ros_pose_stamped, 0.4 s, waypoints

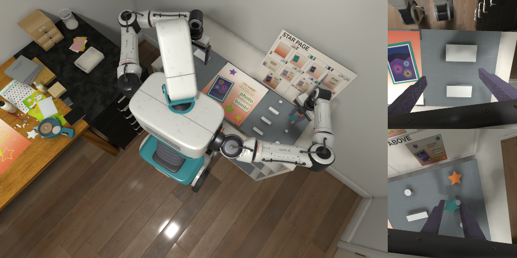R 457 -460 65, 0 0 -100, -51 -86 0, 38. L 444 168 151, 0 0 -100, -4 100 0, 128. Base. Camera -201 -217 1152, 27 16 -95, 53 -85 1
right_pose: {position: {x: 0.4565, y: -0.4601, z: 0.0646}, orientation: {x: -0.965, y: 0.262, z: 0.001, w: 0.002}}
right_gripper: {position: 0.0382}
left_pose: {position: {x: 0.4437, y: 0.1676, z: 0.1514}, orientation: {x: 0.022, y: -1.000, z: -0.001, w: 0.000}}
left_gripper: {position: 0.1280}
base: {forward: 0.0000, left: 0.0000, turn_left: 0.000}

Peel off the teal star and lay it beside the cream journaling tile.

right_pose: {position: {x: 0.4884, y: -0.3765, z: 0.0714}, orientation: {x: -0.935, y: 0.354, z: 0.002, w: 0.000}}
right_gripper: {position: 0.0335}
left_pose: {position: {x: 0.4441, y: 0.1674, z: 0.1514}, orientation: {x: 0.022, y: -1.000, z: -0.001, w: 0.000}}
